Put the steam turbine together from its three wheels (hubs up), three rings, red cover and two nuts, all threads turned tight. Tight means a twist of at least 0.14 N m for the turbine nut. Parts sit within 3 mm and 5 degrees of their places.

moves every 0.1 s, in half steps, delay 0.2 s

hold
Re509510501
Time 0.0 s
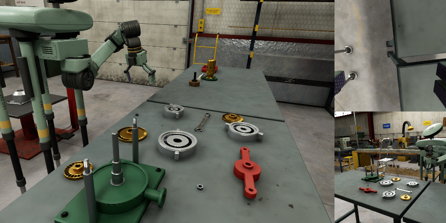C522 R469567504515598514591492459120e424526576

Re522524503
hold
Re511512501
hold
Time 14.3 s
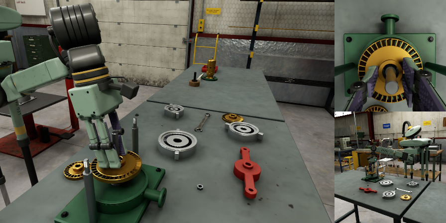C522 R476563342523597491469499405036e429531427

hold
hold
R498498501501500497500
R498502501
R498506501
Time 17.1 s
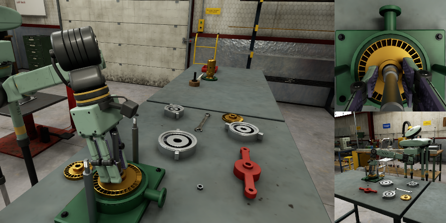C522 R476571342524597492469500405036e431536429

hold
hold
hold
R500488500e496486499
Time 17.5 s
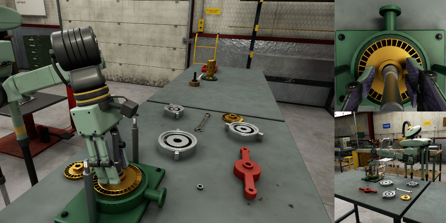C522 R476571342524597492469500405049e431536429

R500462500
R498434501
R497416499
R504404499497498499500e476454472
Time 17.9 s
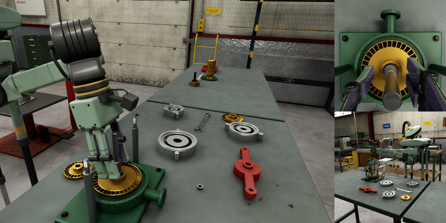C522 R476564342524597492468500405049e429532428

R513400494494496496500e473452469
R535416484487492485500e479466480
R568446469474484473500e497500497
R592468466463480464500e518532511
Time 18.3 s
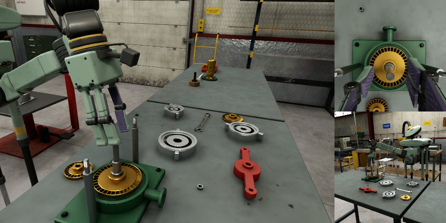C522 R479544341529595488471496404049e424523422

R601472467458480461500e526546521
R596468473457482459500
R596462477457484457500
R592458485457488457500
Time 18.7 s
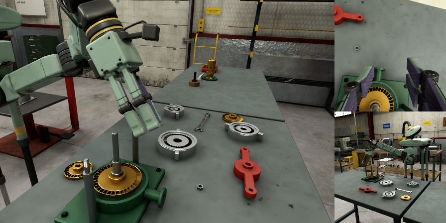C522 R499537334555578469482475405049e428530424

R590454492457490457500
R590454504460494454500e514534544
R595456520463496451500
R592464537473496450500
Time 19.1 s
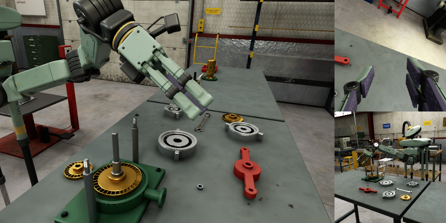C522 R518527332577546456478454414049e431536431

R593474552481496449500
R588484564492494450500
R584494571502494453500
R577500576508496453500
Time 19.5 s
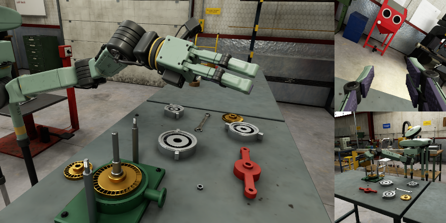C522 R538521342589510455464453419049e434545439

R573500581511498450500
R566508586517506448500
R551520584524516452500
R534534584533524458500
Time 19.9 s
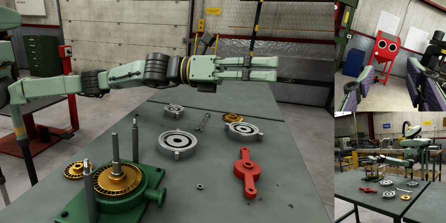C522 R553520359588483455452475416049e435556445

R513542573536532467500
R491548570536538474500
R469550567535544478500
R453554568534546482500
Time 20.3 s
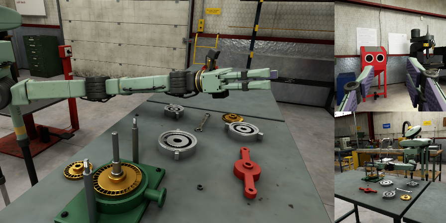C522 R557528375569476432432510427049e434560454

R441552570532546489500
R433554572531544498500
R428554570530542509500
R426556568531538517500
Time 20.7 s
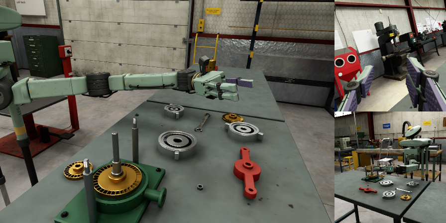C522 R545539390542490410415530457049e432558463

R429556565533532523500
R429560565538528527500
R430564563542524531500
R431566560543522530500
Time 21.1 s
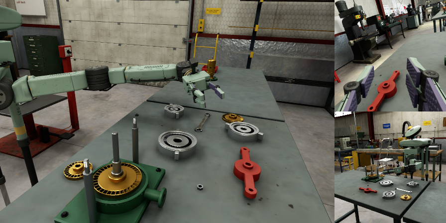C522 R530552404519518403404523485049e429553469

R433568560545520529500
R442560548539516523500
R453550536533514517500
R470534523523510512500
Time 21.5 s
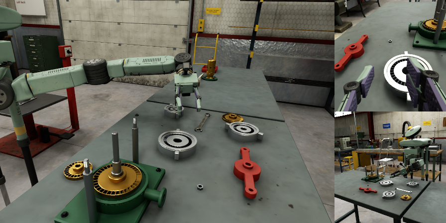C522 R517565417501547412400506502049e427548472

R488514508
hold
R499500498
hold
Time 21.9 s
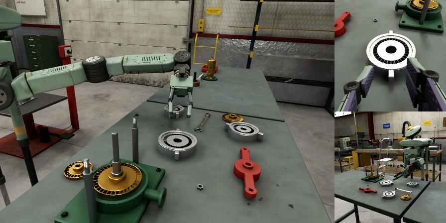C522 R513569420494556417400500507049e427546472

hold
R498524494500500500482
R498548486
R498554480
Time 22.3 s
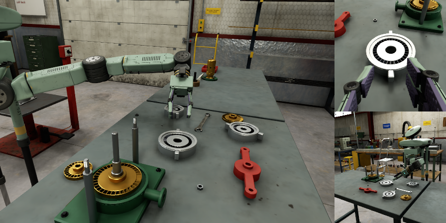C522 R513571419494556417400500507048e427547472

R497542478
R498528480
R498520482
R499510490
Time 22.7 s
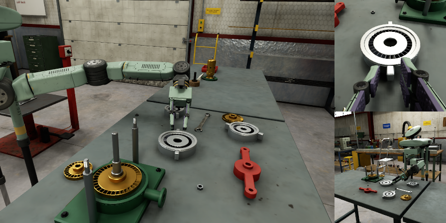C522 R512581415494556417400500507031e426551475

R499504496
hold
hold
R501502497500500500469
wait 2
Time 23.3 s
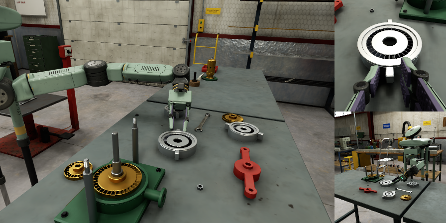C522 R512582414494556417400500507031e426551475

hold
hold
hold
hold
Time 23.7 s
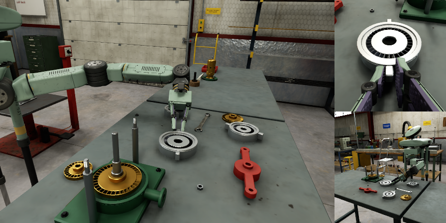C522 R512582413494556417400500507012e426552475

hold
R500498500
R500494500
R500482500
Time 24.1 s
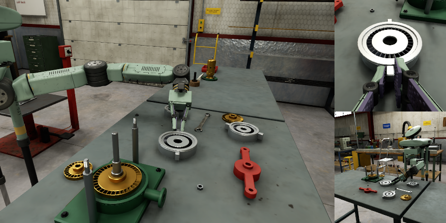C522 R512582413494556417400500507012e426552475

R500462500
R498456501
R498466501
R501482502
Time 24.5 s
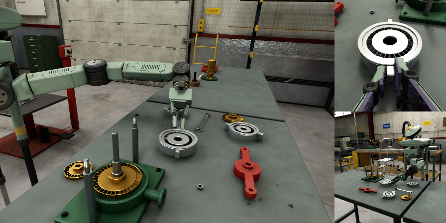C522 R512578413494556418400500507012e426550474

hold
hold
R500498500496500499500
hold
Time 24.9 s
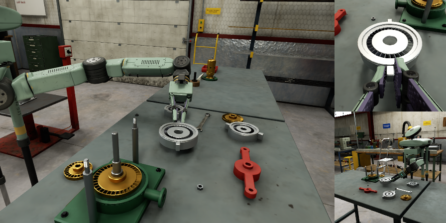C522 R512574413494556418400500507012e426548473

hold
hold
Re499514504
R498500501e506524504
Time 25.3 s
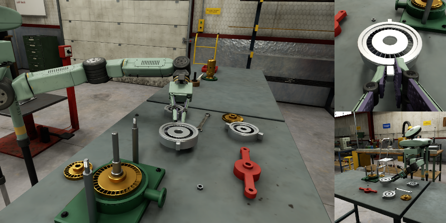C522 R512574413494555417400500507012e426548474

Re504532505
R500498500e506536500
Re504536499
Re505534496
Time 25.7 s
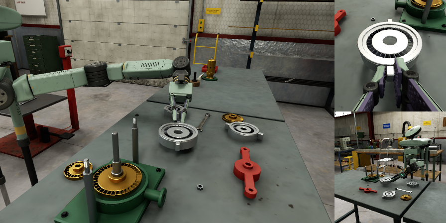C522 R512574413494556417400500507012e427554474

Re508536491
Re509532489
R498488501
R498470501
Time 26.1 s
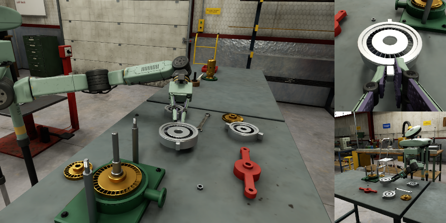C522 R512574413494556417400500507012e428561473

R493450498498494501500
R491430490498488501500
R484418484498480501500e480486540
R477414476498472501500
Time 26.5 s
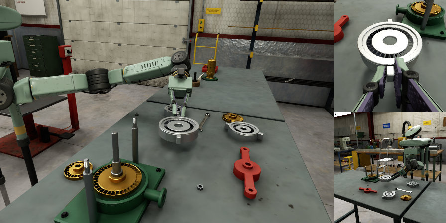C522 R511565413498556417400500502012e427558475

R468422466497466499500
R461426458496464499500
R459438452496466501500
R458446449496468501500
